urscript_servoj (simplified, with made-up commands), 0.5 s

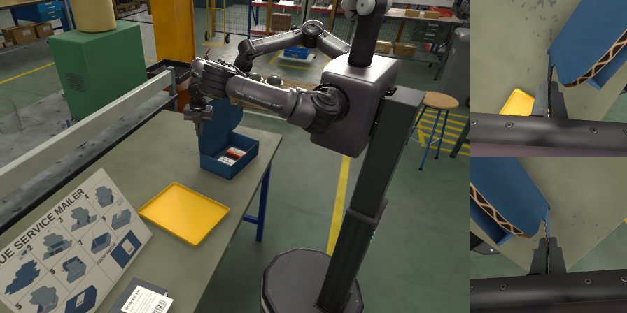R joints 107 18 -117 73 -70 21 -97, 591 -106 1069, 4 6 -100, 89 -45 1, 2. L joints 109 33 -118 83 -70 18 -97, 573 196 1070, 5 -5 -100, -83 -55 -1, 2. Torso joints 839. Base. Camera -204 1014 1742, 48 -66 -58, -80 -60 3
right: servoj([1.8659, 0.3169, -2.0389, 1.2726, -1.2142, 0.3729, -1.7007])
right: rq_move(250)
left: servoj([1.9076, 0.5712, -2.0634, 1.4399, -1.2266, 0.3136, -1.6912])
left: rq_move(251)
set_torso([0.839])
set_base([0.000, 0.000, 0.0000])

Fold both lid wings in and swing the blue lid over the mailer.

right: servoj([1.8351, 0.3776, -1.9290, 1.5132, -1.2334, 0.1327, -0.7231])
right: rq_move(244)
left: servoj([1.8802, 0.6198, -1.9757, 1.6713, -1.2357, 0.0924, -0.7001])
left: rq_move(247)
set_base([0.000, 0.000, 0.0004])
